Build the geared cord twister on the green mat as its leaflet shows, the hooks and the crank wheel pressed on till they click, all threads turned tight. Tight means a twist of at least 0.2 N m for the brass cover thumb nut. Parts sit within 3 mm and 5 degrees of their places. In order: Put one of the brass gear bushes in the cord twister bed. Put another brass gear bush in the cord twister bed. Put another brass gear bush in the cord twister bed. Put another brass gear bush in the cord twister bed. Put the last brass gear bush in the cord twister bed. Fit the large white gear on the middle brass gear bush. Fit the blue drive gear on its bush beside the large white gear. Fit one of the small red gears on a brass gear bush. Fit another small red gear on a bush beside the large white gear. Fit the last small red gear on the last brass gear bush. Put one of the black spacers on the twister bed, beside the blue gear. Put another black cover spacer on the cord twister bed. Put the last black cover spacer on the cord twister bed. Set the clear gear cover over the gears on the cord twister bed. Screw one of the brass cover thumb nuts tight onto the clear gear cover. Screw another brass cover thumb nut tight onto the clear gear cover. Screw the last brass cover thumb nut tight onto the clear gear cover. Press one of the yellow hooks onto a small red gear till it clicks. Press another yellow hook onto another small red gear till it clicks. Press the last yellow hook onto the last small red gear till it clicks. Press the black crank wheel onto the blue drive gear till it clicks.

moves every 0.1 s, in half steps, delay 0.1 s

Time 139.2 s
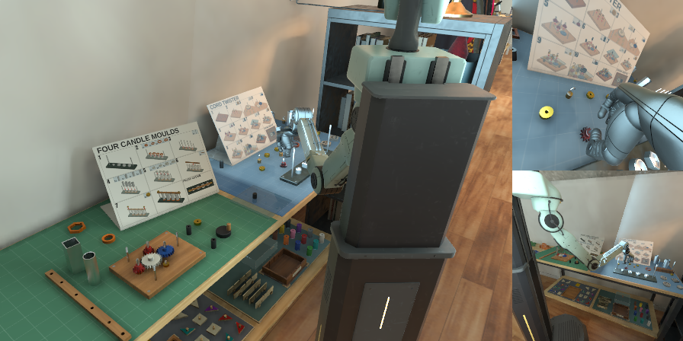C529 R537694641500600499472501596013t522534629i523579631m508552589r487548580e565665534

R501514502
hold
hold
R498498499500500500500
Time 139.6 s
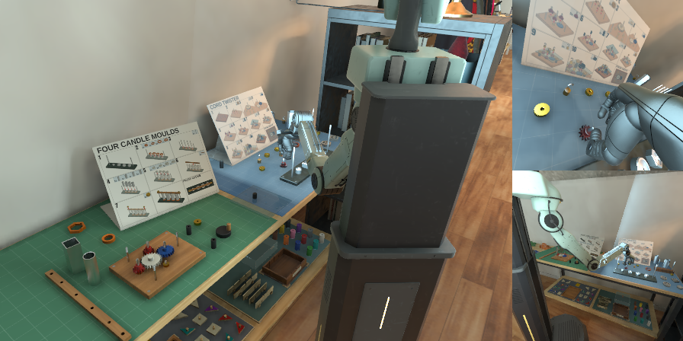C529 R537697642500600500473500596013t522534629i523579631m508552589r487548580e566665534

hold
R501508498
R501522496500502500500
R503532497
R501532498
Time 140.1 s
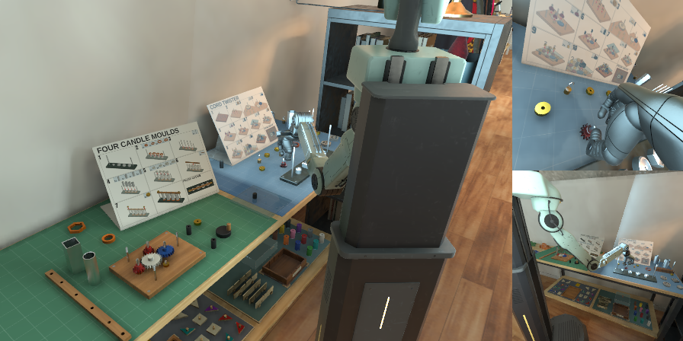C529 R537699641500600500473500596013t522534629i523579631m508552589r487548580e566666533

R501528498
R500522500
R500516500
R500510500
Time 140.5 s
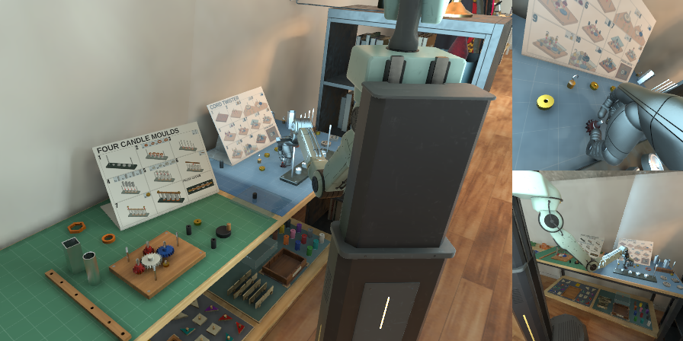C529 R538705641500600500474500596013t522534629i523579631m508552589r487548580e566667531

R500506500
hold
hold
hold
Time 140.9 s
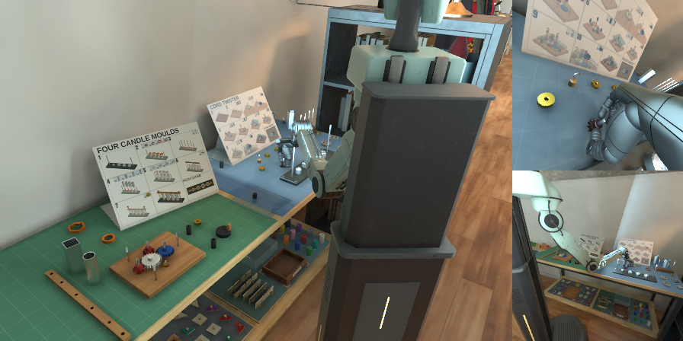C529 R538707641500600500474500596013t522534629i523579631m508552589r487548580e566668531

Rt500503500i500496500
Rt500504500i500495500
Rt500504500i501495500
Ri501495500
Rt500502500i501495500
Ri500495500
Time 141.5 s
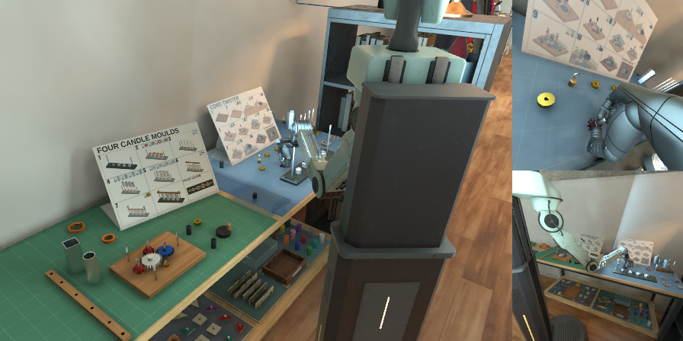C529 R538707641500600500474500596006t522538629i524574631m508552589r487548580e566668531

Rt500499499i500498499
Rt501502497i501497497m500500497r500501497
Rt501506496i501495496m500500496r500500496
Rm500500496
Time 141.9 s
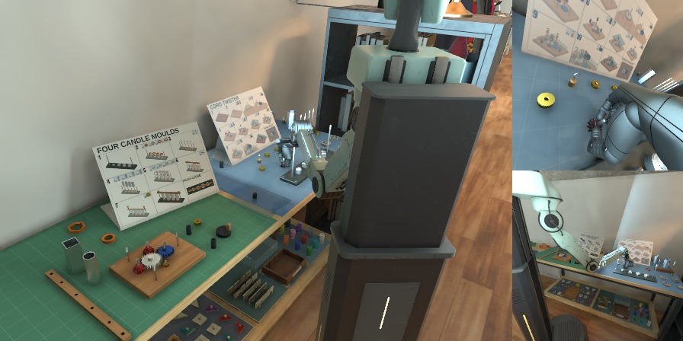C529 R538707641500600500474500596005t522537628i524571630m508552589r487549579e566668531

Rt501507498i501494498m500500496r500500497
Rm500500496r500500497
R500494500m500500496r500500497
R500486500i501493497m500500496r500501497
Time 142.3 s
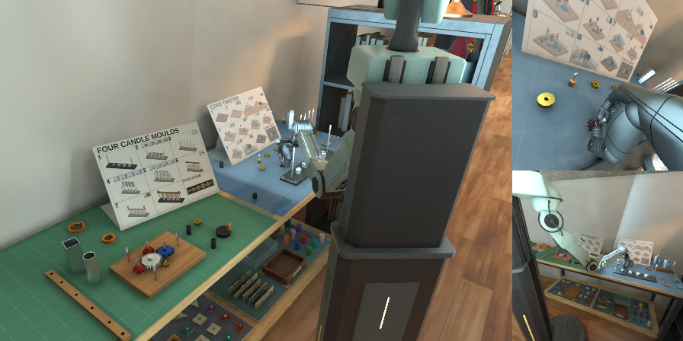C529 R538707641500600500474500596003t523539628i525571630m508553583r487549574e566668531

R499472498m500500496r500501497
R498456493
R489446474500492500500m500501497r500501497
R474450440500480500500
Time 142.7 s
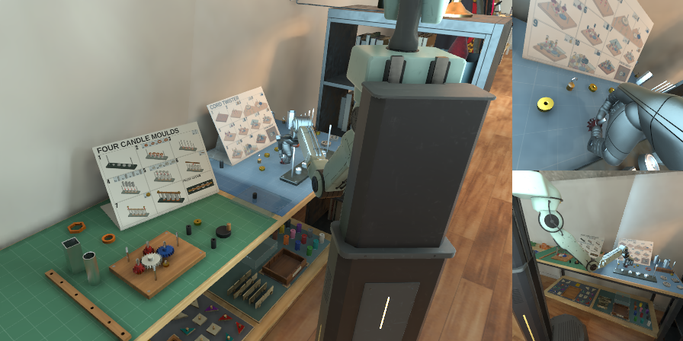C529 R537701640500600500474500596003t523539628i524570630m508553578r487550570e566667531

R464464417500472500500
R459480405498468501500r500501499
R456490402498468501500
R456496402498468499500
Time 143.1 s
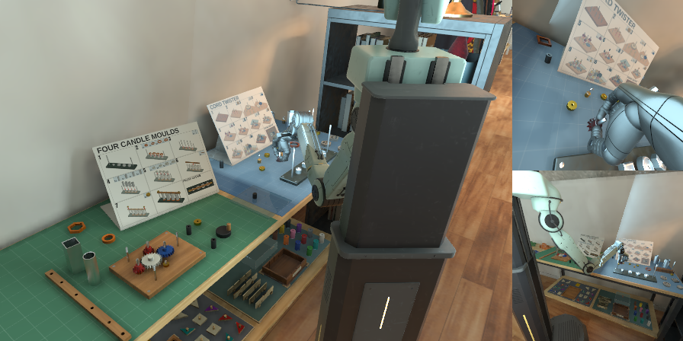C529 R530692624500600501456499590004t523539628i524570630m508554576r487551568e566673523

R456498400496468499500
R456498400496468501500
R456498400498468501500
R456498400498468499500
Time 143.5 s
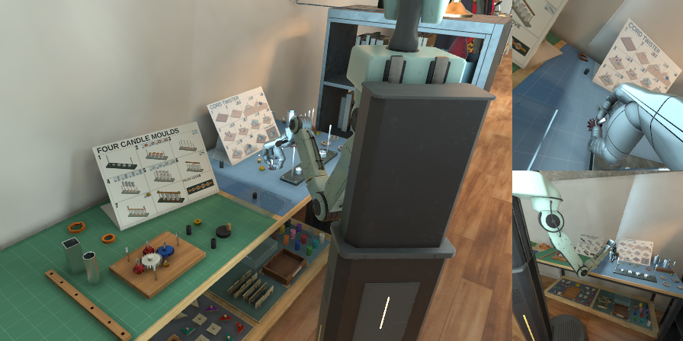C529 R520691602500600501436499577004t523539628i524570630m508554576r487551568e566679511

R454498401496466499500
R454498401496466501500
R454500401498468501500
R451500402498468501500
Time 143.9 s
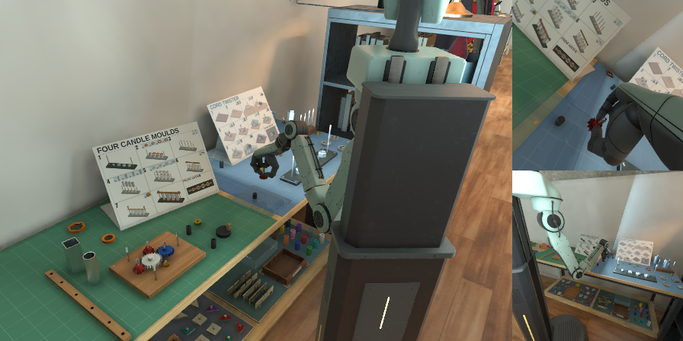C529 R510690580500600501419500559004t523539628i524570630m508554576r487551568e565682501

R449498404498468501500
R449498404498468499500
R447498405498468499500
R445500405498468501500
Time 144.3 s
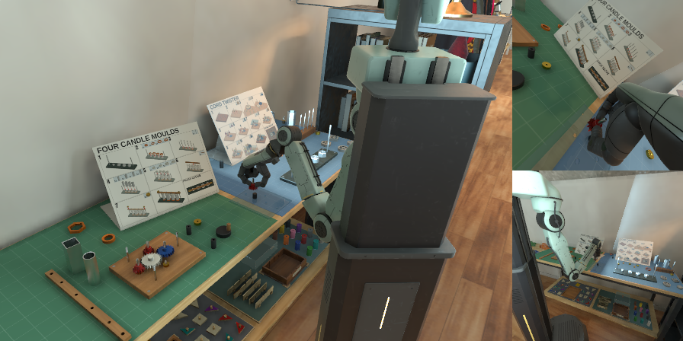C529 R500689558500600501407500538004t523539628i524570630m508554576r487551568e565684493

R444500406496468501500
R443498408498468501500
R442498408498468501500
R440500407498468499500
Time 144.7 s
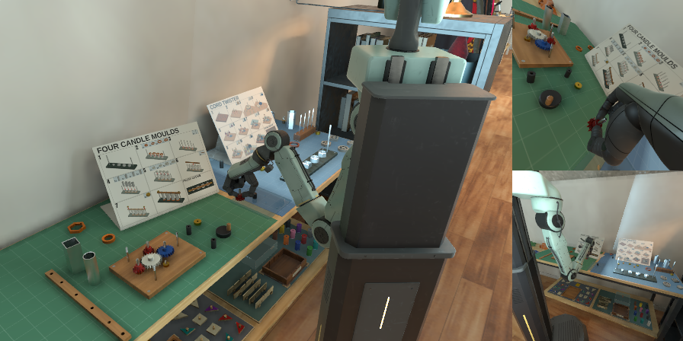C529 R487689538500600501401500514004t523539628i524570630m508554576r487551568e563685488

R439500409498468499500
R437500411498468501500
R434500412498468501500
R434500412498468501500
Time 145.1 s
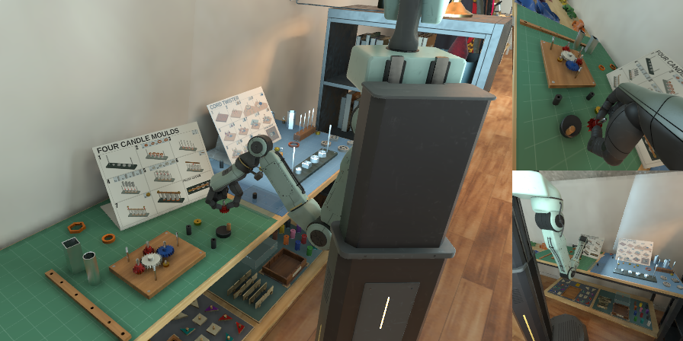C529 R474689518501600501400501490004t523539628i524570630m508554576r487551568e558684486

R434500412498468501500
R434500414498468501500
R434500414498468501500
R434500412499468502500
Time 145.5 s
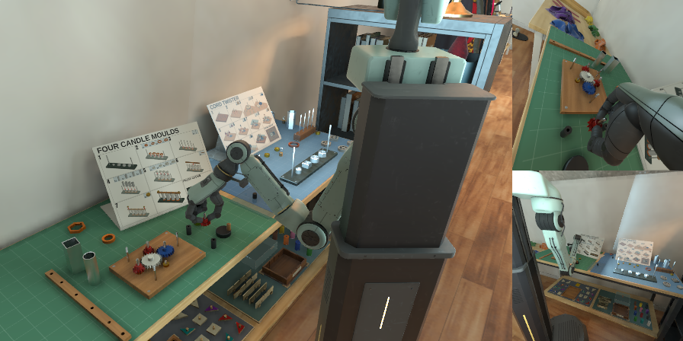C529 R459689499501600501406501466004t523539628i524570630m508554576r487551568e548682485

R434500412499468504500
R434500414497468503500
R435502416498470501500
R440508422498472501500
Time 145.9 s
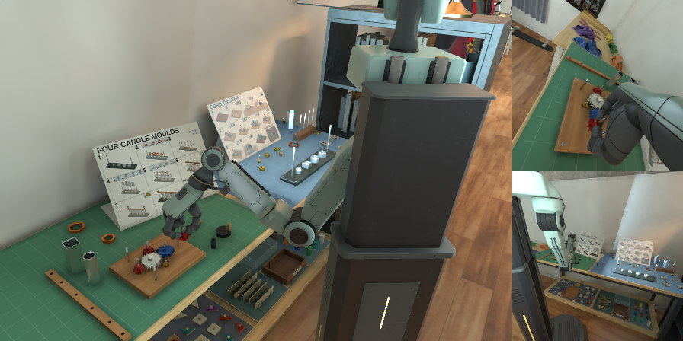C529 R445689479500600501417500444004t523539628i524570630m508554576r487551568e537678482

R452518438499478502500
R473528463499486502500
R490526485
R497514495
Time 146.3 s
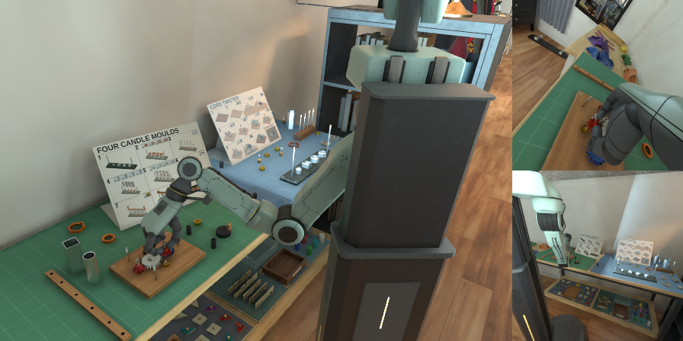C529 R434693466501600501427501431004t523539628i524570630m508554576r487551568e528674479

hold
hold
hold
R504506499497510503500
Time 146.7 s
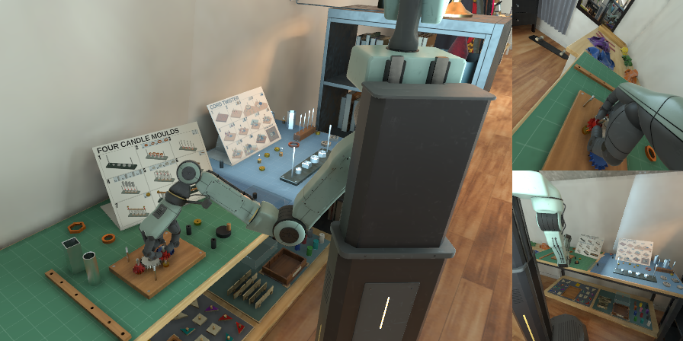C529 R434694465500600500427500431004t523539628i524570630m508554576r487551568e529675479

R507512498496520505500
R506512500498514506500
R502510499
R498508499
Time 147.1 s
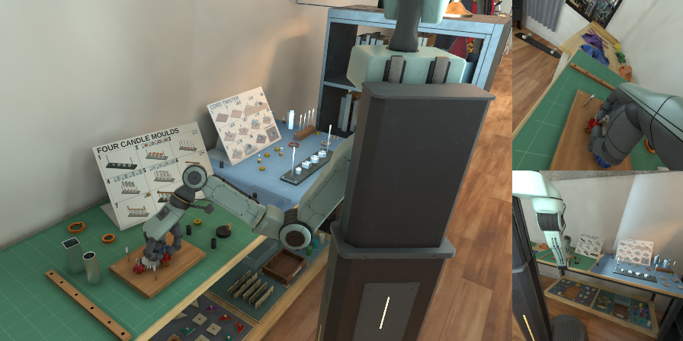C529 R435696465497600498422497438004t523539628i524570630m508554576r487551568e534677478

R498508499t500506498i501493496
R500506500
R502506501
R502508501
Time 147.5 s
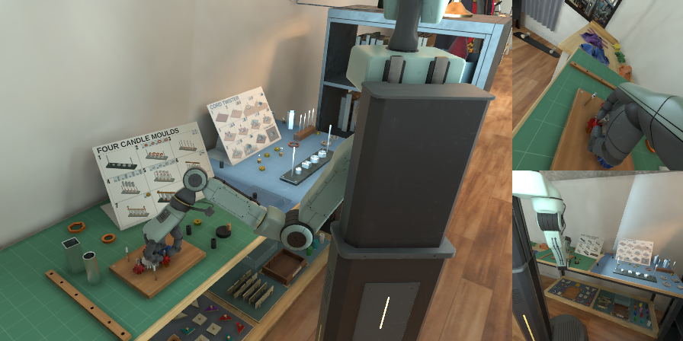C529 R435698465496600498421496438004t522539628i524570630m508554576r487551568e535678478

R500508500
R500508500
R500508500
hold
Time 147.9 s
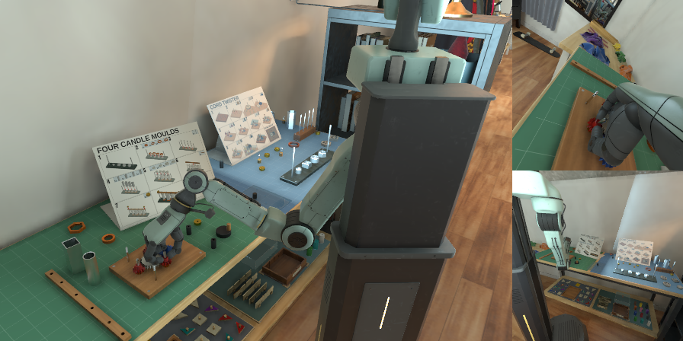C529 R435700465497600498421496438004t522539628i524570630m508554576r487551568e535678477

hold
Rt501504499i501495498
Rt500501499i500498499
Rt500499500i500501500
hold
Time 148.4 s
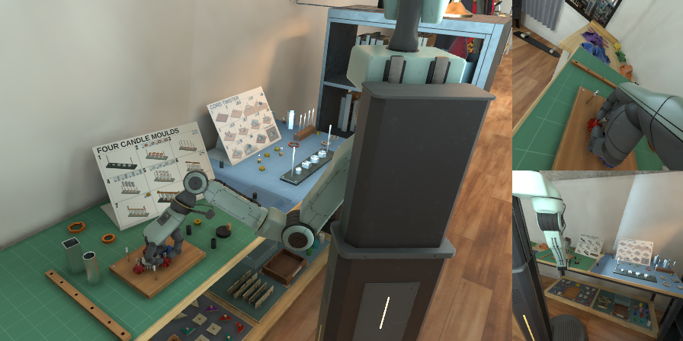C529 R435700465496600499421496438005t522538628i524570630m508554576r487551568e536678477

Rt500499500
Rt500499500i500501500
Rt500497500i500503500
Rt500494502i499508500m500499504r500499503
Rt500495501i499506500m500499508r500498507
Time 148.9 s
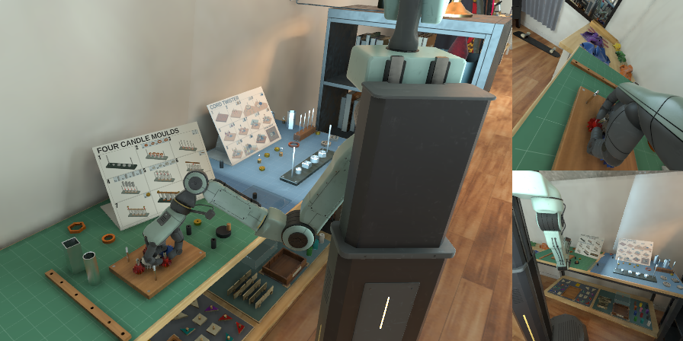C529 R435701465496600499421496438009t522535628i524574630m508554576r487551568e536678477

Rt500499500m500498509r500497508
R500496500m500500507r500499507
R499480502m500500505r500500505
R502462507501502498500t500501500r500500503
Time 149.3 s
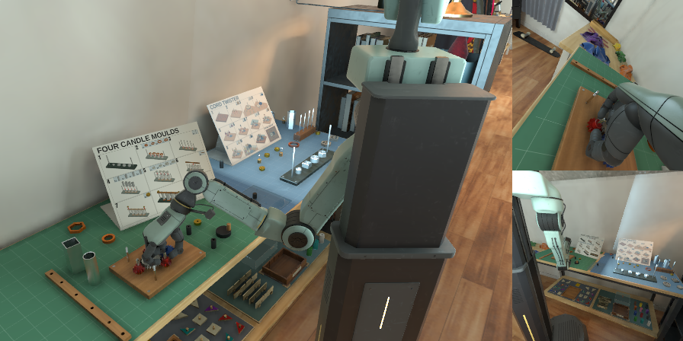C529 R435700465497600499421496438013t522533629i523579630m508552587r487549577e536678477

R509452528501510498500m500500502
R512450551501518498500r500500501
R516460573501526498500
R520476587501530498500
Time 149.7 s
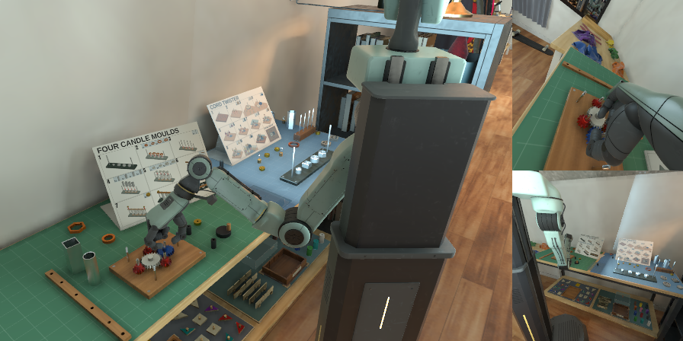C529 R437689473497600499416497446013t522533629i523579630m508552589r487549579e534677480

R522488590501530498500
R521494592501530498500
R522500594501530496500
R521508592501530496500
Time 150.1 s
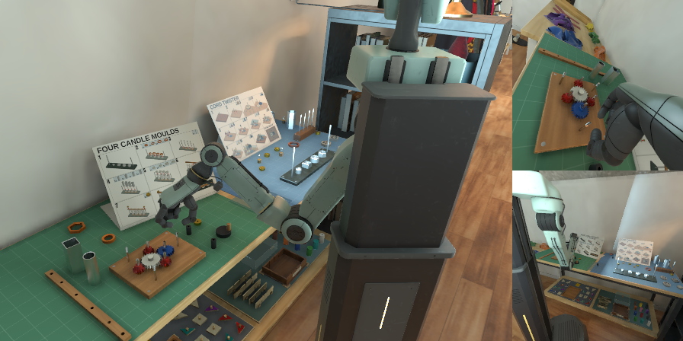C529 R441687494498600499405498468013t522533629i523579630m508552589r487549580e537678485

R519524578501526498500
R516536561501522498500
R509538534
R502536513502504501500
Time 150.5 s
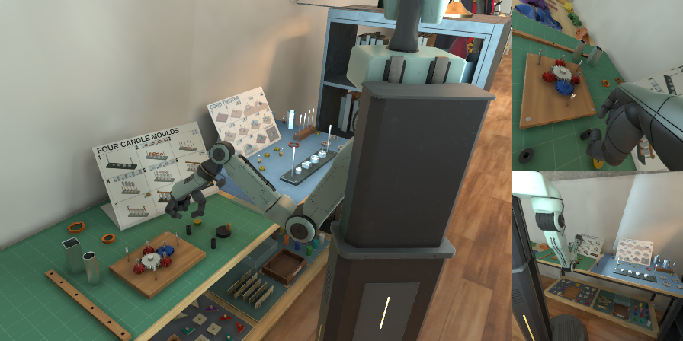C529 R445693510500600499401500486013t522533629i523579630m508552589r487549580e541679488

R499522502
R500506500
hold
hold
R501512498
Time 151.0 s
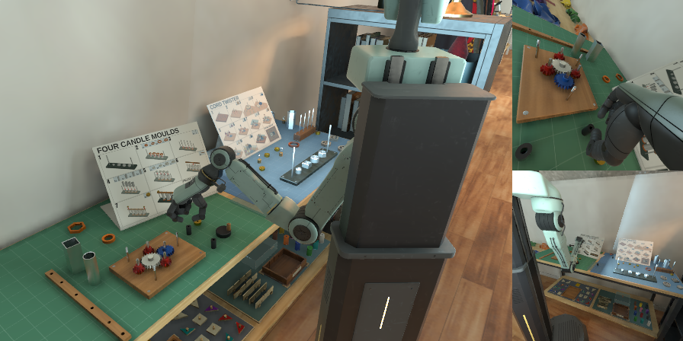C529 R445696511500600500401499486013t522533629i523579630m508552589r487549580e543680488

R501526498502500499500
R500530500
R500526500
R500520500
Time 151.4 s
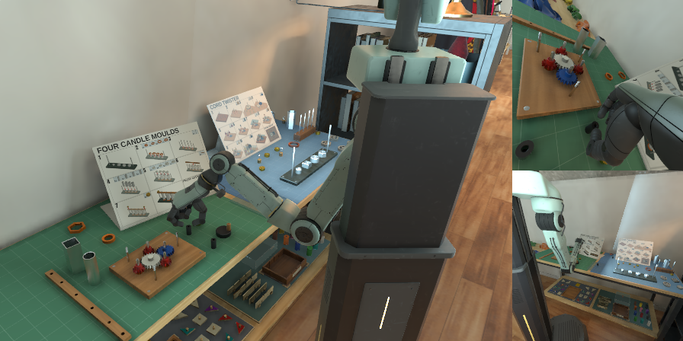C529 R445702510500600501401500486013t522533629i523579630m508552589r487549580e545681487

R500516500
R500512500
R500508500
hold
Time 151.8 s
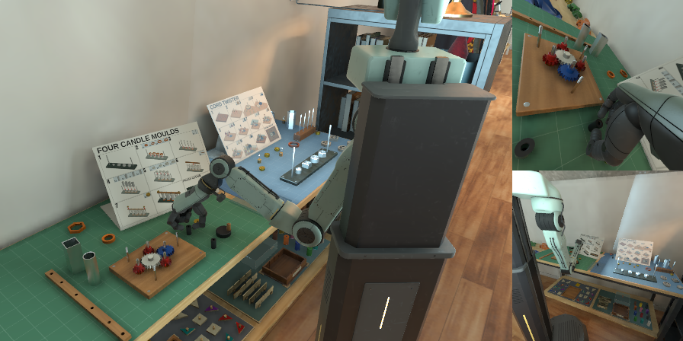C529 R445705510500600501401500486013t522533629i523579630m508552589r487549580e546681486

hold
R502500501
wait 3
Rt500503500i500497500
Rt500505500i500495500
hold
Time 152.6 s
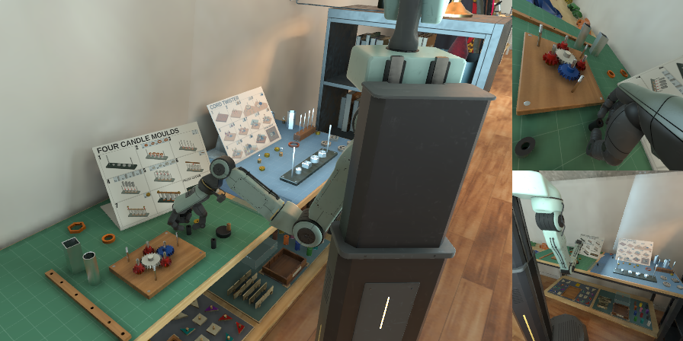C529 R446705510500600501401500486010t522535629i523577630m508552589r487549580e547681486

Ri500495500
Ri500495500
Rt500501500i500495500
Rt500499499i500499499
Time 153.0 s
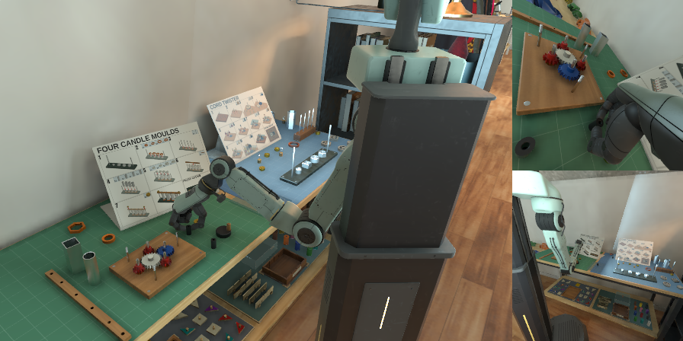C529 R446705510500600501401500486005t522538629i524572631m508552589r487549580e547681486

Rt501502498i501498498m500500498r500500498
Rt501505497i501495497m500500496r500500496
Rt501506498
Rt501506498i501494498m500500496r500500496
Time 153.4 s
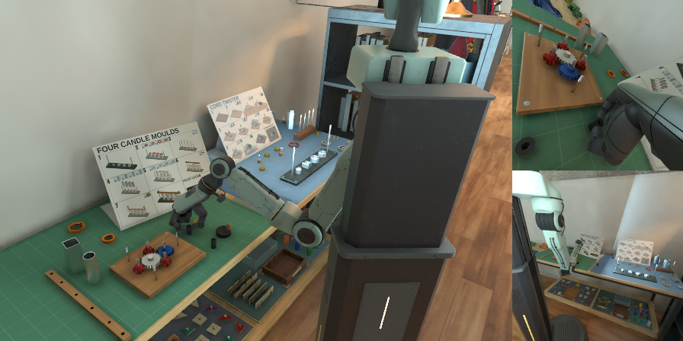C529 R446705510500600501401500486003t522539627i524571630m508552586r487549577e547681486

R500498500t501506498i501494498m500500496r500500497
R500494500t501506498m500500496r500500497
R500488500t501507498i501493497m500500496r500501497
R499474496m500500496r500501497
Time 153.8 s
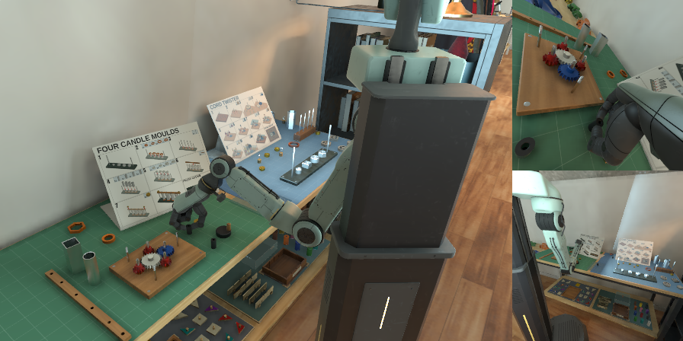C529 R446704510500600501401500486003t522539628i524570630m508552581r487549573e546681486

R498458491
R493444473500504500500m500501497r500501497
R485440445498510499500
R482442426498514499500
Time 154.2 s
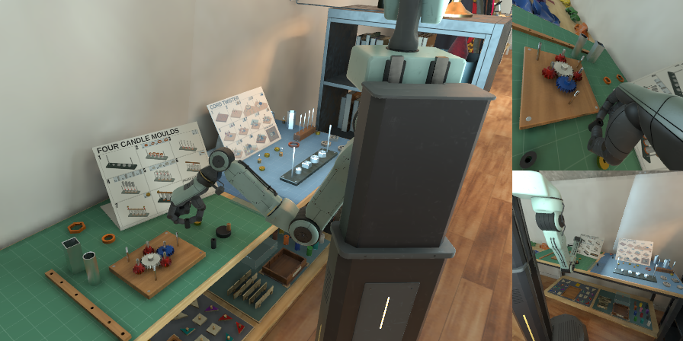C529 R444694506500600501401500489003t522539628i524570630m508553577r487550569e544680486

R481448423500514500500m500501499r500501499
R484462435500510500500
R488482455500506500500
R495496476500504500500
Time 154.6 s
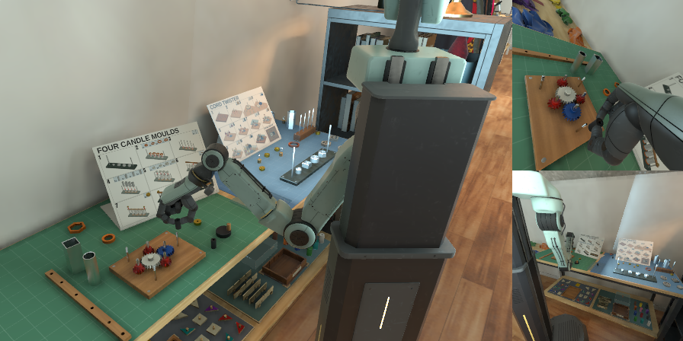C529 R441685490500600500400500498003t523539628i524570630m508554576r487551568e538679481

R498500491
hold
hold
R501504502499500504500
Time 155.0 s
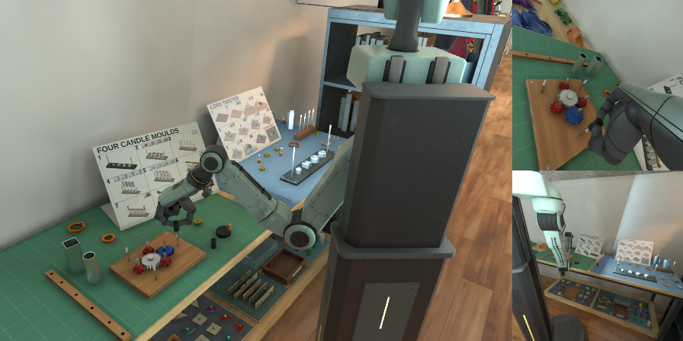C529 R440685488500600501400500499004t523539628i524570630m508554576r487551568e538679480

R501508502500500508500
R502508501
R502508501
R500508500499500502500
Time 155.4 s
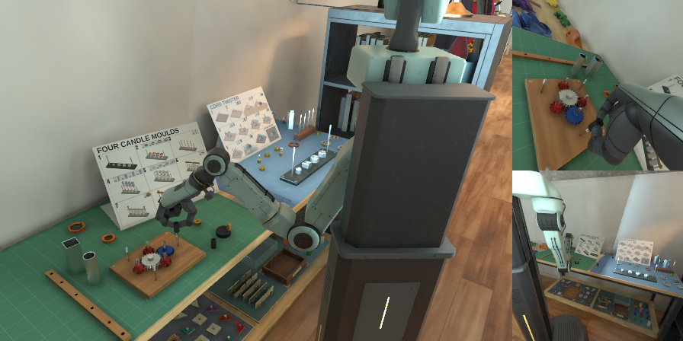C529 R440686489496600500400496499004t523539628i524570630m508554576r487551568e541680479

R500508500
R500506500
R500508500
R500514500
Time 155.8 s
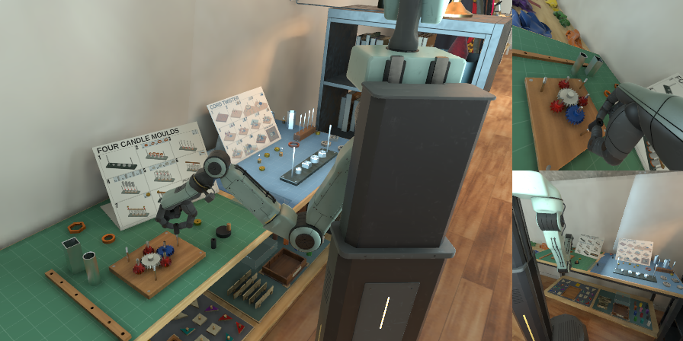C529 R440688489495600500400495499004t523539628i524570630m508554576r487551568e542681479

R502522501
R502526501
R500526500
R500526500
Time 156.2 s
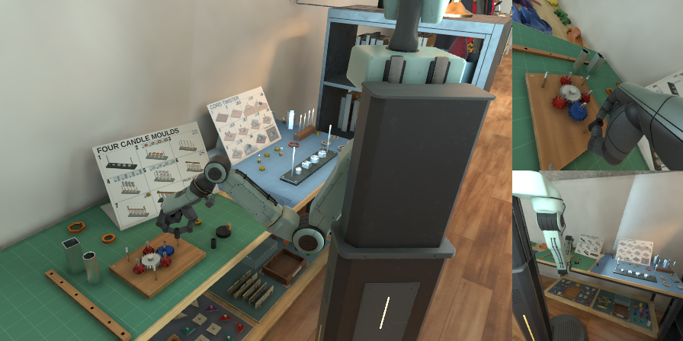C529 R440693489495600500400495499004t523539628i524570630m508554576r487551568e544681479

R501526498
R500526500
R500524500
R502518501
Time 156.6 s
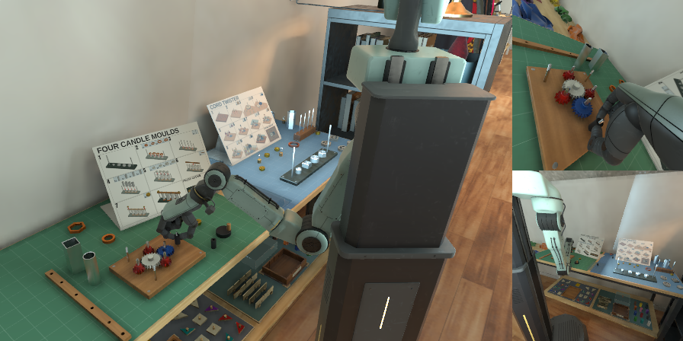C529 R440699489496600500400496499003t523539628i524570630m508554576r487551568e547682478

R500512500
hold
hold
hold
Rt500503499i501496498
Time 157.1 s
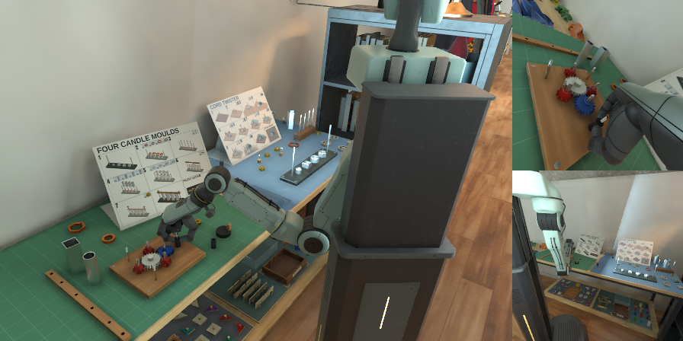C529 R440701489495600500400495499003t523539628i524570630m508554576r487551568e548683478

Rt500501500i500499500
Rt500499500i500501500
hold
Rt500499500i500501500
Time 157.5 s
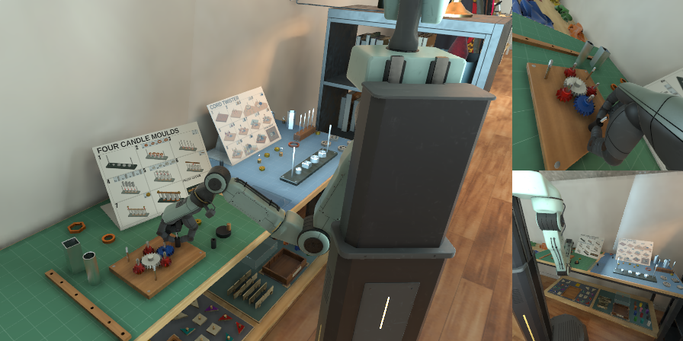C529 R440701489495600500400495499006t522538628i524572631m508554576r487551568e548683478

Rt500499500
Rt500494501i499505499m500500501r500500501
Rt500493500i499508499m500499506r500498505
Rt500497500i499506500m500498509r500499506
Rt500501500m500498509r500499507
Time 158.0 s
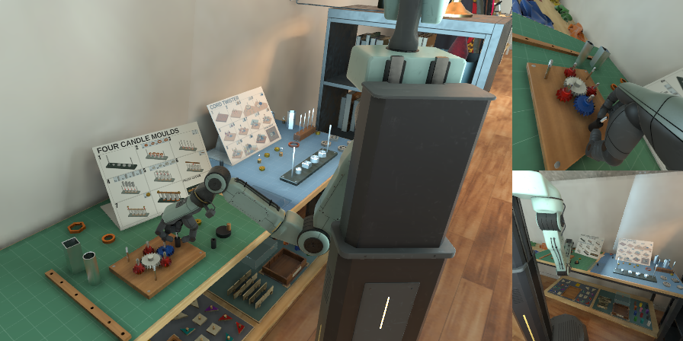C529 R440701489495600500400495499015t522531629i523578630m508553580r487550571e548683478

R502488501m500500507r500499506
R502466501r500498505
R512444501m500501503r500499503
R534430506501500498500
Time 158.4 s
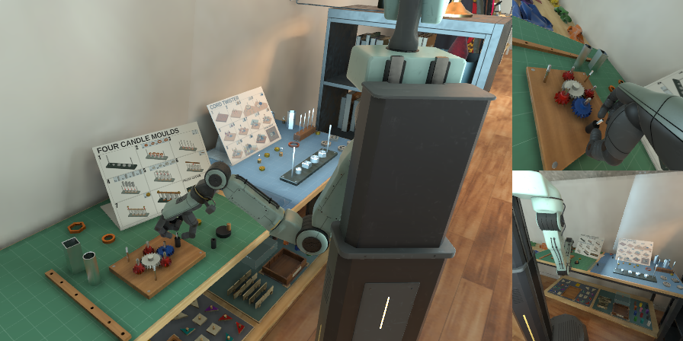C529 R441696489495600500400495499013t522533629i523579631m508552588r487548579e547682478

R560444509499500496500r500500501
R585478515500500494500
R595512517500500494500
R592530514
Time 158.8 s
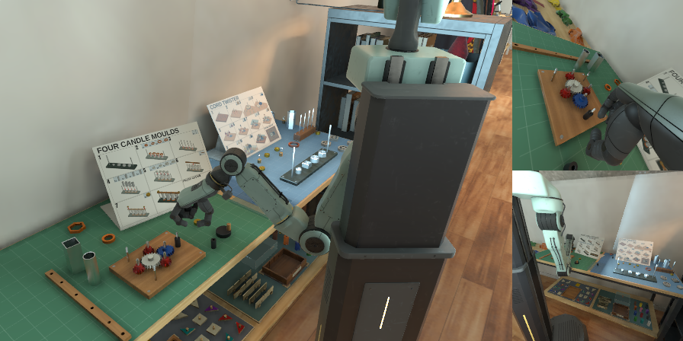C529 R455687491497600501400497500013t522533629i523579631m508553589r487548580e550683479

R570538510499500496500
R540542505
R516534503499498496500
hold
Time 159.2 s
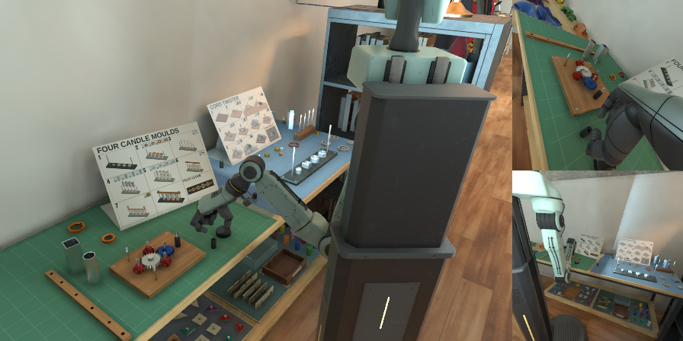C529 R468695493499600500400499499013t522533629i523579631m508553589r487548580e565687476

hold
hold
hold
hold
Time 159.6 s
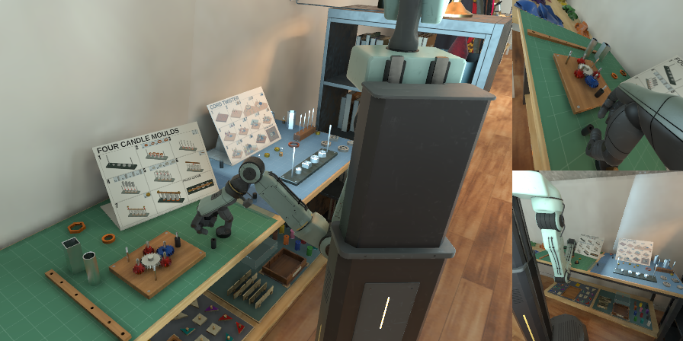C529 R468696493500600500400500499013t522533629i523579631m508553589r487548580e566687476

R502514501500502500500
R502528501
R502530499
R500526500
